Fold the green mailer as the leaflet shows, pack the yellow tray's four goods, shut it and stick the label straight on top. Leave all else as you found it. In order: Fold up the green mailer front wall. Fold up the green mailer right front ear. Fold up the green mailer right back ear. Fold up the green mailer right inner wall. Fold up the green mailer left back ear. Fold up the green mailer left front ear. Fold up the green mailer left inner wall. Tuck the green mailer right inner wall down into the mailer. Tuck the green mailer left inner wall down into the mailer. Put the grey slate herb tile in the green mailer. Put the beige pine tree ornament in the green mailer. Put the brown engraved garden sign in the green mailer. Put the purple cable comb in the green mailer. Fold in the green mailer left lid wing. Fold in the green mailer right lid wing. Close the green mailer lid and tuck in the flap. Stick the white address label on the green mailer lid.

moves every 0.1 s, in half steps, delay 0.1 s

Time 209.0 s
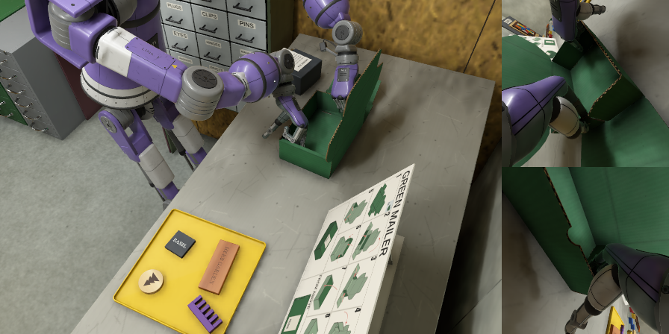C551 R513718447458580457584516449071t515488623i516605624m507543576r490541567e464653427 L562720481531595492540495592000t506461623i517452623m507455563r490457556e520641558

R501488494514506493500i498504498m500500497
R501496494518506490500
R499502493518506489500r500499499
R499506493518506490500i497504498
R501506494512504492500i497505498
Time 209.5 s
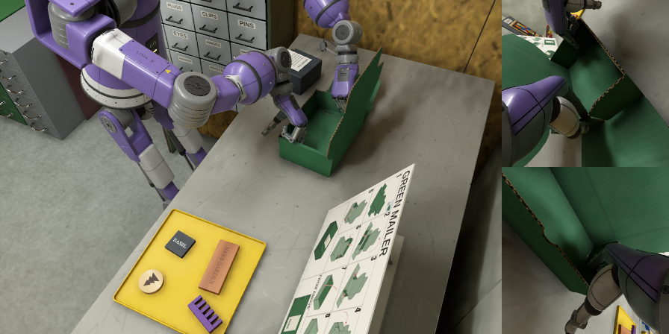C551 R513716446464588469584516448071t515488623i516605624m506544575r491541568e461651419 L562720481531595492540495592000t506461623i517452623m507455563r490457556e520641559

Rm500500499
hold
hold
R504506500496502505500i498501499
R505510502493500506500i498500500
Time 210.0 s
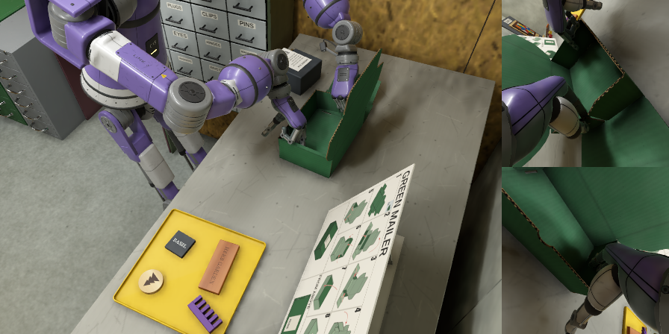C551 R513716446466591474584516448073t515488623i515608623m506544574r491540567e459652416 L562720481531595492540495592000t506461623i517452623m507455563r490457556e520641559

R505514502493498506500m500499500
R504516500i499499500
R504516500i500499500r499500499
R502522501499500502500i500499501
R502526501m500501500
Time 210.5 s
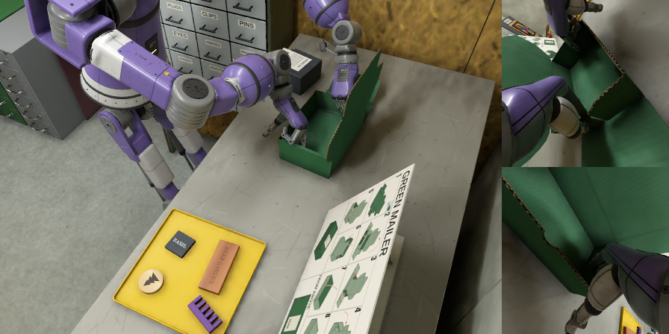C551 R513717446464588470584516448072t515488623i514607623m506543574r491540566e461652419 L562720481531595492540495592000t506461623i517452623m507455563r490457556e520641558

R501528503i500499501r499501501
R499528502r499501502
R498528504
hold
Ri500501500r498501503
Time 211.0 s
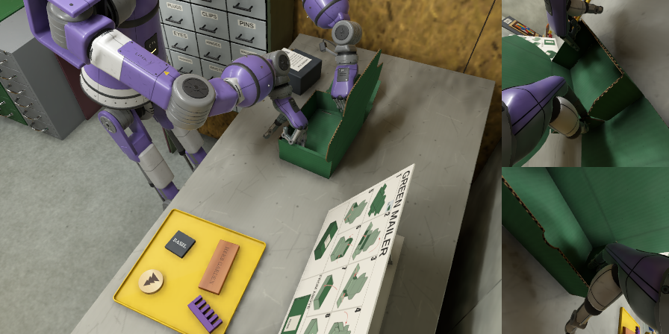C551 R514718446466588468584513447071t515488623i515605624m506544574r491540565e461653420 L562720481531595492540495592000t506461623i517452623m507455563r490457556e520641558

R498528504505498509500
R499530502
R501534503r498502503
R501536503
R501540503
